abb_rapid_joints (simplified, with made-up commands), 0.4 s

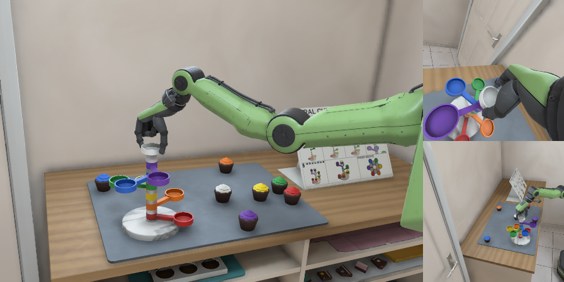R joints 66 1 45 -74 0, 773 -163 256, 0 0 -100, 100 -2 0, 37, tips 17 10 125, 13 79 125, 6 45 70, -10 42 62. Torso joints 800. Base. Camera 133 739 671, 42 -84 -34, -88 -47 5
MoveAbsJ [66.4,0.6,45.2,-74.4,0.3], v10, fine, tool0;
g_MoveTo 36.8;
Set_thumb [17.5,10.1,124.6];
Set_index [13.4,79.3,125.3];
Set_middle [6.3,44.6,69.7];
Set_ring [-10.2,41.6,61.8];
Set_torso [799.9];
Set_base [0.0,0.0,0.0];

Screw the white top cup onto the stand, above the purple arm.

MoveAbsJ [66.6,0.7,45.0,-74.5,0.4], v10, fine, tool0;
g_MoveTo 38.5;
Set_thumb [-1.9,10.6,124.8];
Set_index [31.0,79.5,125.3];
Set_middle [6.3,44.6,68.9];
Set_ring [-10.2,41.6,61.5];
Set_base [-0.1,0.0,0.0];
